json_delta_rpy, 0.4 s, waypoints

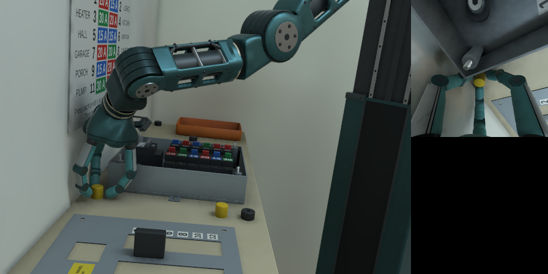R 606 -157 21, 14 -11 -98, 16 98 -9, 30, tips 0 -23 152, 21 12 152, -20 12 153. Base. Camera 901 513 300, -61 -76 -23, -79 60 10

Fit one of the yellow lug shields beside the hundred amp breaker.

{"arm": {"position": {"x": 0.0, "y": 0.1, "z": -0.2}, "grip": 0.03, "thumb": {"thumb_x": 0.0, "thumb_y": 6.8, "thumb_z": 1.0}, "index": {"index_x": -5.7, "index_y": -2.7, "index_z": 0.4}, "middle": {"middle_x": 6.0, "middle_y": -3.6, "middle_z": 0.1}}}
